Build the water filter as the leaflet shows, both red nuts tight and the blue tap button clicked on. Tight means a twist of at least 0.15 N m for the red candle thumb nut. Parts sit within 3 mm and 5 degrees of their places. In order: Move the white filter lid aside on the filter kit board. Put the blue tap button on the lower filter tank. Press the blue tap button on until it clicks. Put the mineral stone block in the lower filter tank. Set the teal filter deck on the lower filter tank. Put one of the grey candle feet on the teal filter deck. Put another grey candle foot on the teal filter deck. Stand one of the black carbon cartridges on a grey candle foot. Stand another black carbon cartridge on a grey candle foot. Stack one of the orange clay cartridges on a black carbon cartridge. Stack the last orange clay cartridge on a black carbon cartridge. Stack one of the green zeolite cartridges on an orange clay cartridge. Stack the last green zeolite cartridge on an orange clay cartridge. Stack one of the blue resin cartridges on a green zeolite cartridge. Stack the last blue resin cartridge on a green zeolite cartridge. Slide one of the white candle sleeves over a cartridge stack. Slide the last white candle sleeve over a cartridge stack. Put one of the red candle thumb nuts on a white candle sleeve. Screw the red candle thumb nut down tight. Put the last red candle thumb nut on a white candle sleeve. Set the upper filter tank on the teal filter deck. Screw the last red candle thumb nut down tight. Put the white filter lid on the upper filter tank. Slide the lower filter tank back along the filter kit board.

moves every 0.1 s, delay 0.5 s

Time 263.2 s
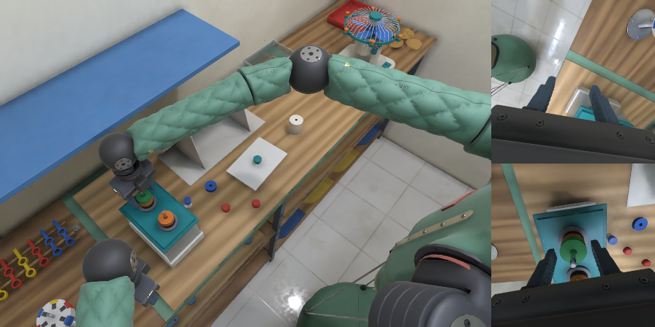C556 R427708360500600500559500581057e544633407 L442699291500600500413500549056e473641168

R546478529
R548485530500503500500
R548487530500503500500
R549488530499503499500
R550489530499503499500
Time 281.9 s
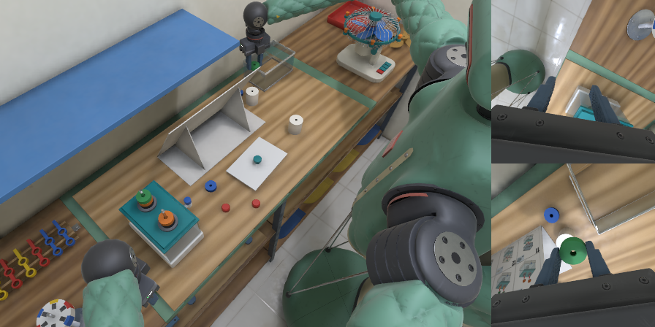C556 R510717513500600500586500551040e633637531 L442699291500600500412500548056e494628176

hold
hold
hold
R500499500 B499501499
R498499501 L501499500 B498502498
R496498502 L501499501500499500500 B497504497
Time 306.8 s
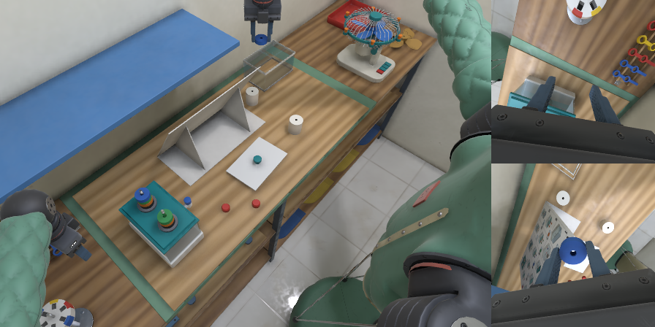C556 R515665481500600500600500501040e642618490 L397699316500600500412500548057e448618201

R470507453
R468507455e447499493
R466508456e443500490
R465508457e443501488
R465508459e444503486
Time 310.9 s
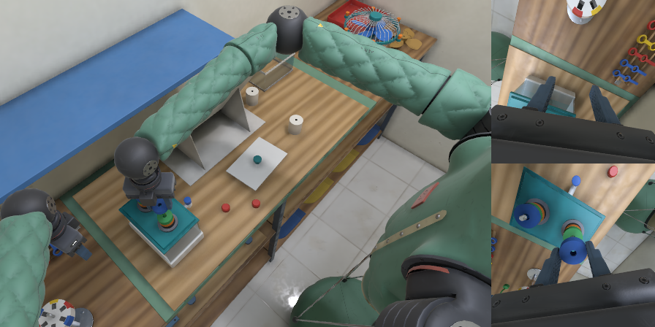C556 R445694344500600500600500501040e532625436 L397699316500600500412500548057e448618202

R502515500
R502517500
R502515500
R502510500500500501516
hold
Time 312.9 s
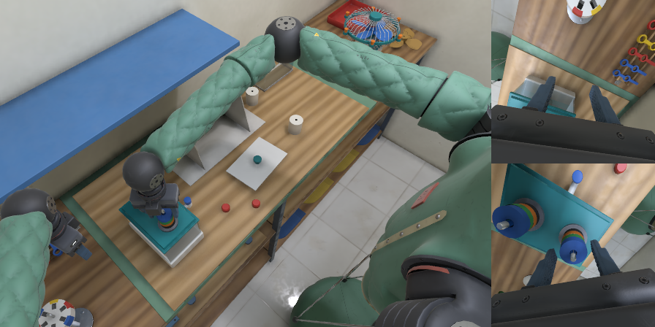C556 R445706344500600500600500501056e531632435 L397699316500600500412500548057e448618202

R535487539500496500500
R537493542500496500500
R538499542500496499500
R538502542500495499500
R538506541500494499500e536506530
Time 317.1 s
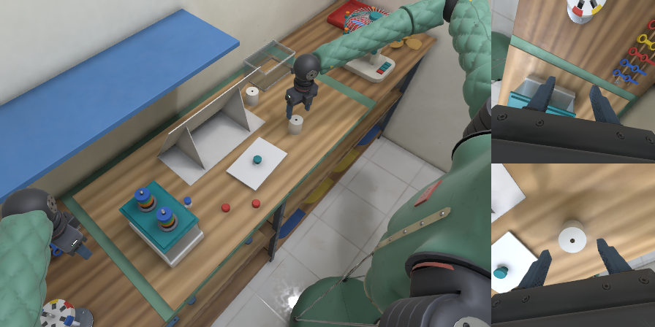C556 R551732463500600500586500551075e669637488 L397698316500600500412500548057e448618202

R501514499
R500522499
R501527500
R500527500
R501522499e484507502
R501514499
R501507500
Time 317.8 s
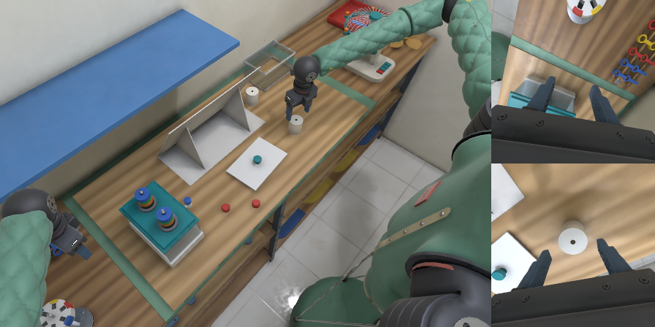C556 R551735463500600500586500551075e668638488 L397698316500600500412500548057e448618202

hold
hold
R501498499500500500467
R501499499
hold
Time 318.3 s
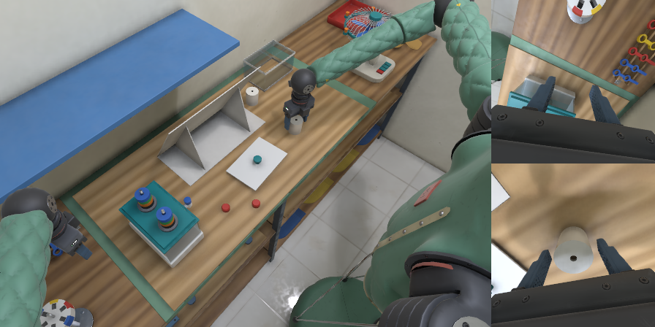C556 R551748463500600500586500551075e664642489 L397699317500600500412500548057e448618202

hold
hold
hold
hold
hold
hold
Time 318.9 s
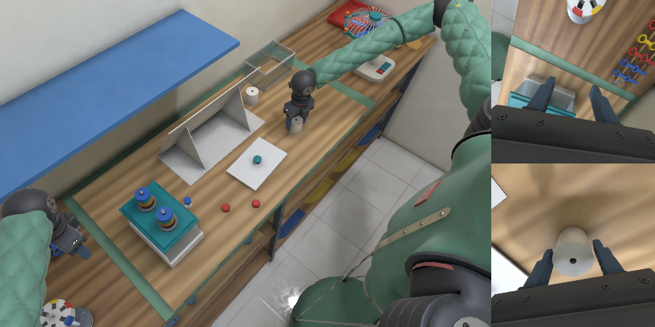C556 R551749462500600500586500551053e664642489 L397699316500600500412500548057e448618202

hold
R501492500
R499485498
R493473493
R486465487
R477462479501499500500
R470464472e462491506
R466468468500499500500e452490505
R464471466499498500500
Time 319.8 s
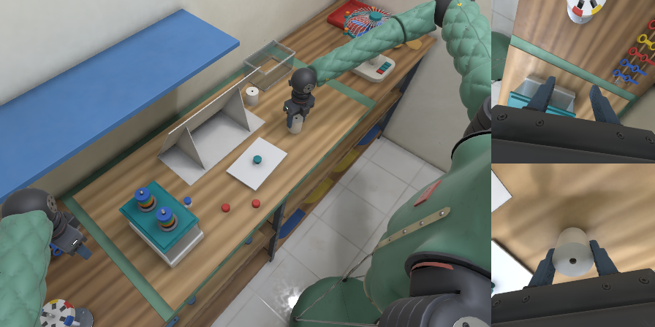C556 R550745462500600500586500551053e665641488 L397698316500600500412500548057e448618202

R463473465500498500500
R465475464500498500500
R467475463e447492499
R468474461500498500500
R469474459500498500500
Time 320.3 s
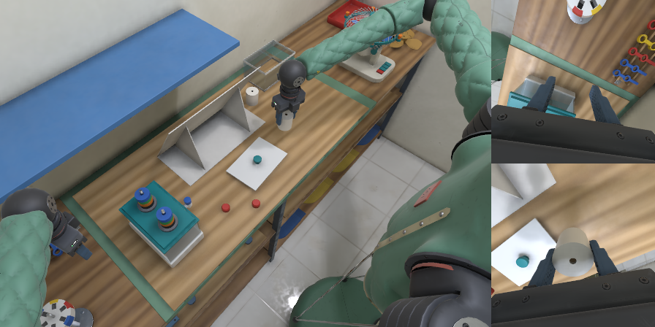C556 R536727449500600500585500552053e653637490 L397698316500600500412500548057e448618202

R470474460500498500500
R469477461500498500500e448493491
R467477461499498501500e445491487
R464480463499498501500e447492486
R461481464500497501500
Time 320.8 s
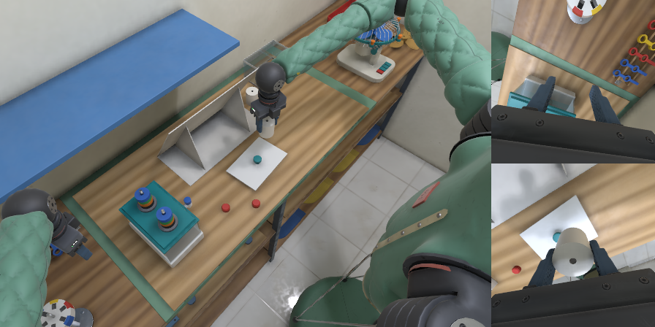C556 R518714430500600501583499555053e628632490 L397699316500600500412500548057e448619202

R460484466500497500500
R459483467
R458485468500498501500e448496476
R457485468500498501500e449495474
R457485469500498500500
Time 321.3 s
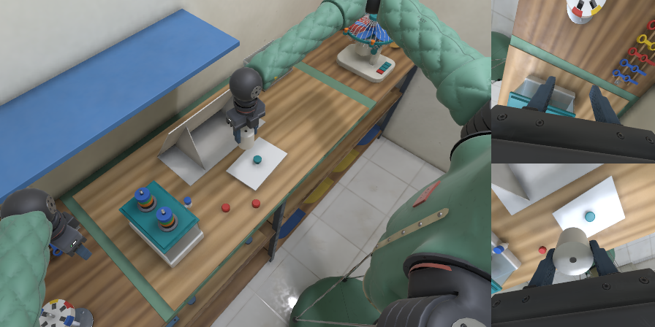C556 R499703409500600500581500558053e602627485 L397699316500600500412500548057e448618202

R457485469500498500500
R457486469500498501500
R455486469500498501500
R456487470
R456487470500499501500e456500461
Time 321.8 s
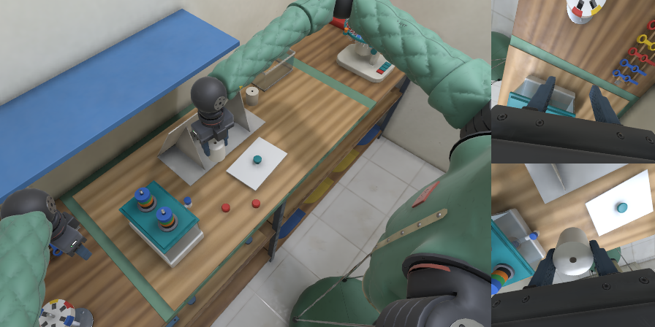C556 R476696392500600500579500561053e575623474 L397699316500600500412500548057e448618202

R457488470500498501500e458498459
R456489470
R457492471
R462495475
R474499482
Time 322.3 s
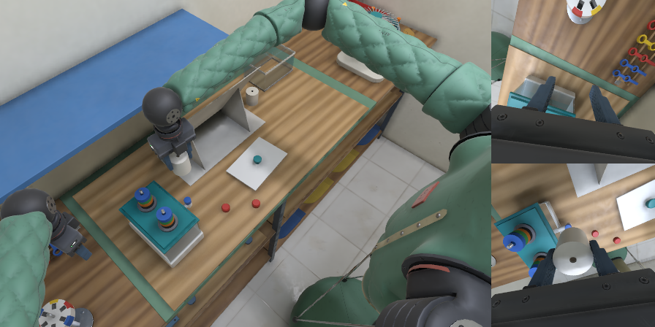C556 R452690375501600500577499564053e552622457 L397699316500600500412500548057e448618202

R485502489
R495502497
hold
hold
R502498500
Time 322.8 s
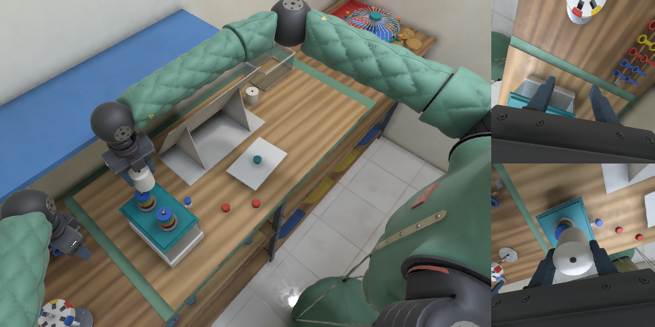C556 R430686361501600500576499565053e534620437 L397699316500600500412500548057e448618202

hold
hold
hold
R502498501
hold
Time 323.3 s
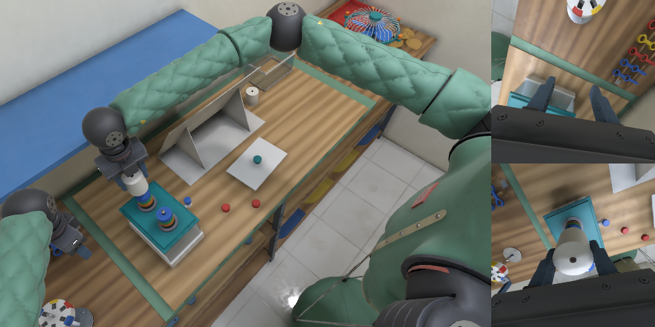C556 R427687359500600500576500565053e530621433 L397698316500600500412500548057e448618202

hold
hold
R502498500
R502501500
R502506501
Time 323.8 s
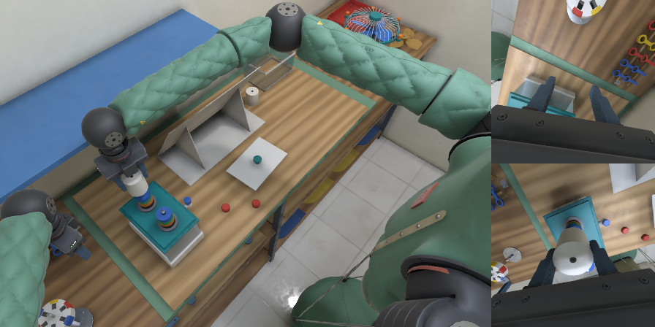C556 R427687359500600500576500565053e530621433 L397699316500600500412500548057e448618202

R502510501
R502511501
R502512501
R502513500
R502513500
R502514500
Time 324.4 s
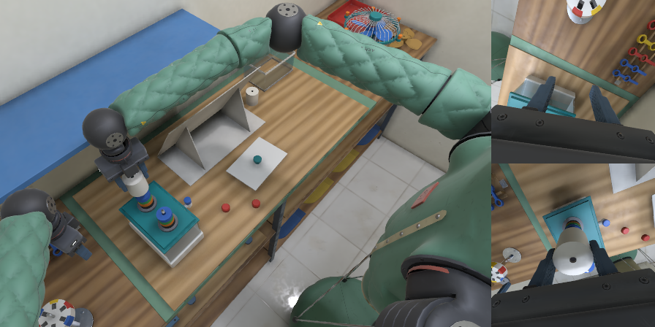C556 R427689359500600500576500565053e530622433 L397699316500600500412500548057e448618202

R501517500
R501521500
R502522500
R502518501
R502513500
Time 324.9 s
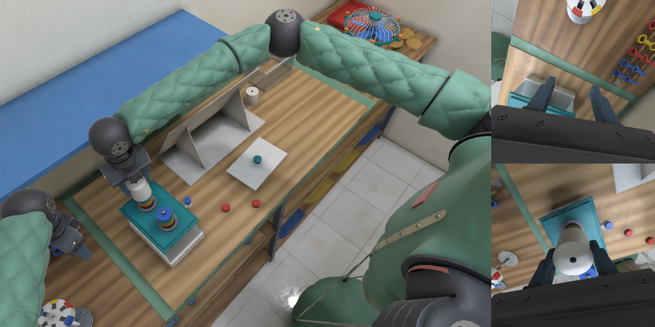C556 R427696359500600500576500565053e530626433 L397699316500600500412500548057e448618202

R502509500
R502505500
R501502500
hold
hold
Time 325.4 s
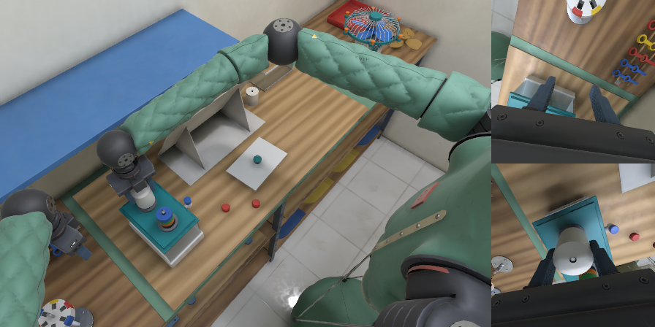C556 R427707359500600500576499565053e530632433 L397699316500600500412500548057e448618202

R501501500500500500516
hold
hold
R502500500
R502496500
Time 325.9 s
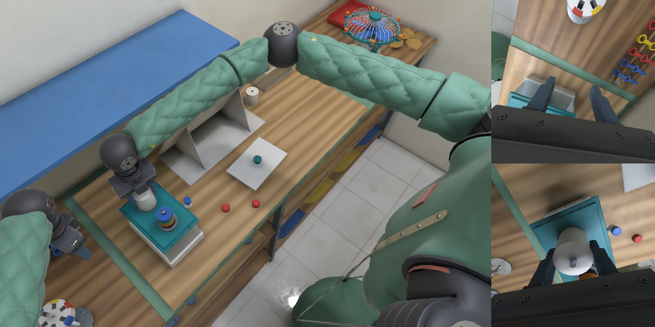C556 R427710359500600500576500565053e529634433 L397698316500600500412500548057e448618202

R503491500
R503483500500500501507
R503471501501500501500
R504460504501500502500
R514456511502501502500
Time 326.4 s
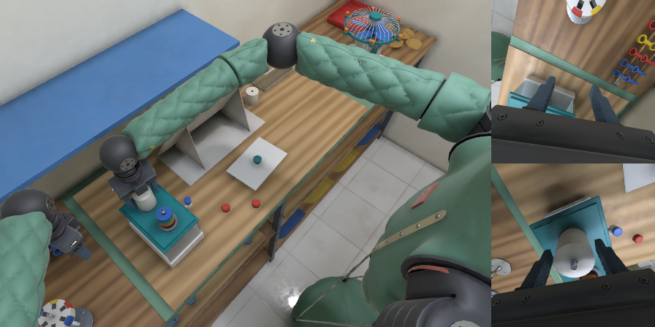C556 R427711359500600500576500565069e529634433 L397699316500600500412500548057e448618202

R525458520502504503500
R533462527502506502500
R538467531501509501500e526482528
R540471532500511501500e529484529
R539474532499512501500e530488528
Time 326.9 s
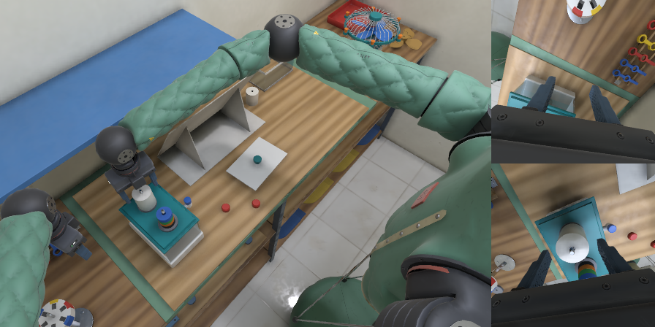C556 R428700360499600501576500565076e531628434 L397699316500600500412500548057e448618202

R539475533499512500500
R539474534500513500500
R539474535500515500500
R539474536500516501500
R538476535499515501500
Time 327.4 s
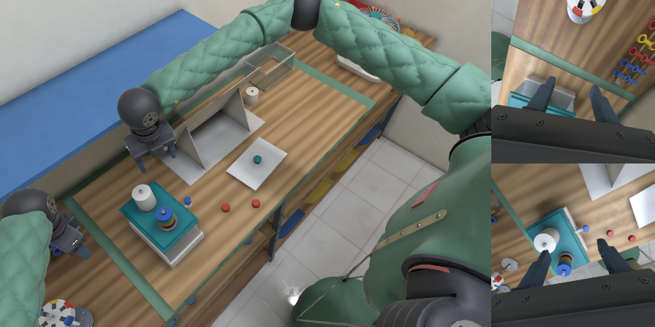C556 R444682373495600504583502555076e545615450 L397698316500600500412500548057e448618202

R537476536499515501500e538491521
R536476538500517501500
R535476539500517501500
R533477540500517501500
R532478541500517501500
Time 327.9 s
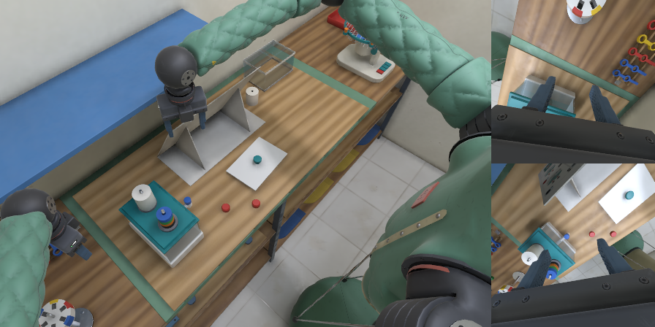C556 R463669391494600505595504532076e567608466 L397699316500600500412500548057e448618202

R531481543499517502500e541497514
R530481546499518502500
R528483548500518502500
R526485548500517502500
R523487550500517502500e532503507
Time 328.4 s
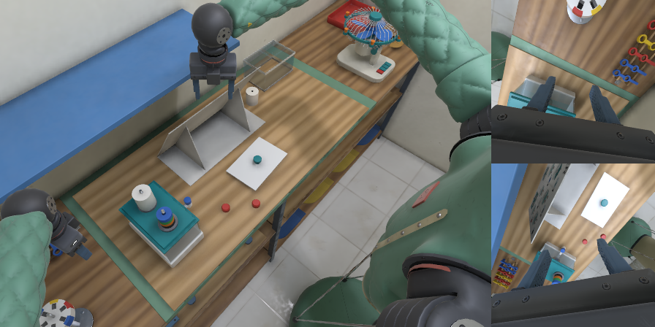C556 R481657411493600506600507503076e591603478 L397699316500600500412500548057e448618202

R520490552500516502500e530504506
R518494553500516502500e526506505
R516497554499515502500e523507504
R513503553499514502500
R511509554500514502500
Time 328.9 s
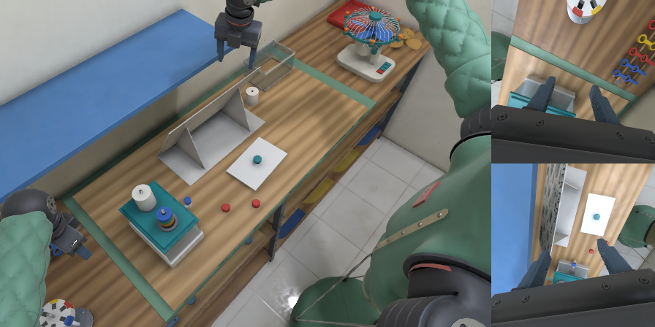C556 R496648435491599507595510472076e615602485 L397699316500600500412500548057e448618202

R509517552500514501500
R508523549499513501500
R506532544498511501500
R505537540499510500500e498515502
R504543534499508499500e495515502
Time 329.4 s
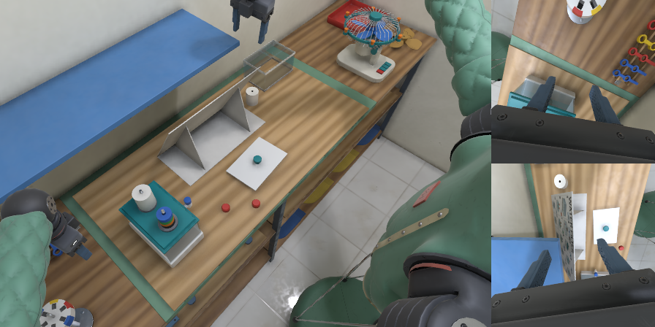C556 R504646463490599508583513446076e632605488 L397699316500600500412500548057e448618202

R503545528499506500500e492517502
R502549522499504499500
R503552519499502499500
R502551515498500499500
R502553513498500498500
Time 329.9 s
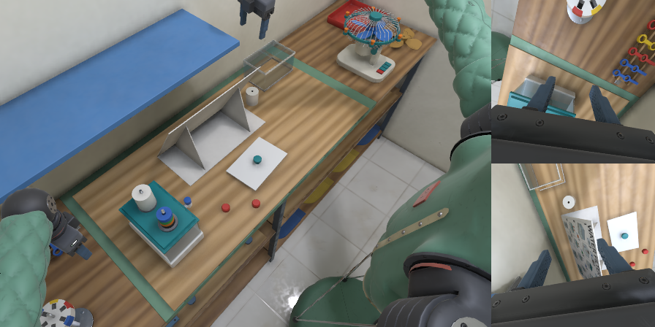C556 R507661488491599508569512429076e639613489 L397699316500600500412500548057e448618202

R501553509499500498500e480520501
R501554507499500498500e482519500
R502553505498500498500e481521500
R503555503498500498500e481526499
R501547502498500499500e479519499
